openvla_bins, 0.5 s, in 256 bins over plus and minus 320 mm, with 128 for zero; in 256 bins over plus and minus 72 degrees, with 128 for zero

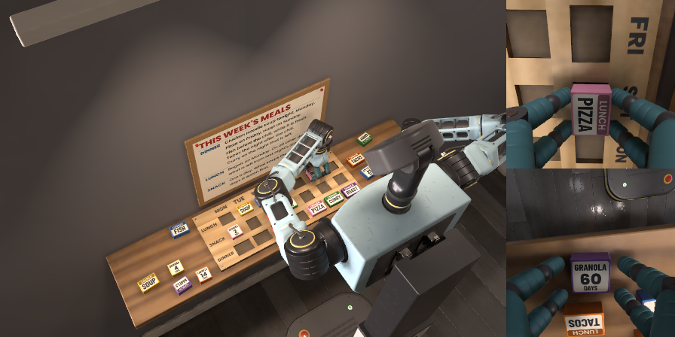R 516 10 1724, 3 58 81, -92 34 -21, 49, tips 19 -33 131, 19 33 131, -19 32 131, -19 -32 131. L 222 9 1727, 3 58 81, -49 -70 52, 32, tips 19 25 130, 19 -24 131, -19 -24 131, -19 24 130. Base. Camera 1461, -3 -58 -82

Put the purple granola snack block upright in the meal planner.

128 130 131 128 128 128 112 128 128 128 128 128 128 128 128 128 128 128 128 128 130 130 128 128 128 39 128 128 128 128 128 128 128 128 128 128 128 128 128 128 128
